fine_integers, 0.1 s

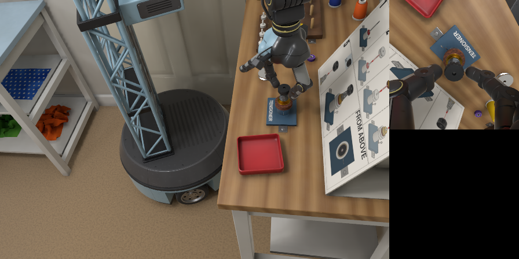R 340 -566 101, 0 0 -100, -40 92 0, 37, tips 0 -31 175, 30 122 160, 0 29 178, -30 122 160. Camera 74 -1185 767, 1 65 -76, 96 -22 -17
33992,-56574,10129,-6429,30751,-31,3727,0,-3148,17542,3034,12165,15974,0,2909,17801,-3034,12165,15974

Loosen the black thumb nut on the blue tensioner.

33997,-56589,10110,-6831,30664,-28,2970,0,-2748,17542,3034,12548,15603,0,2409,17801,-3034,12547,15603
